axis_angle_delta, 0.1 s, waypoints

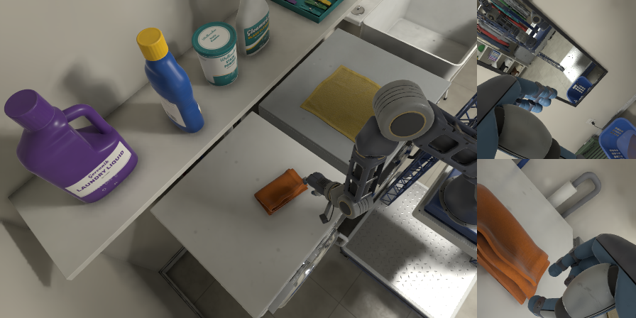R 417 -522 77, -4 -24 -97, -17 -95 24, 17, tips 13 19 104, 13 60 105, 5 36 62, -9 34 55. L 388 -51 776, 0 0 -100, -100 0 0, 81, tips 13 10 103, 18 -89 104, 3 -89 105, -11 -90 102. Camera 798 -367 1087, -27 -37 -89, -68 73 -10

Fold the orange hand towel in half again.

right position: -2.4 -0.3 0.0; rotation: -0.27 0.49 0.83 0.5; gripper: 1.7; thumb: 0.0 -0.1 0.0; index: 0.0 0.0 0.0; middle: 0.1 0.0 -0.1; ring: 0.0 0.0 0.0
left position: 0.0 0.0 0.0; rotation: -0.45 -0.87 -0.18 0.1
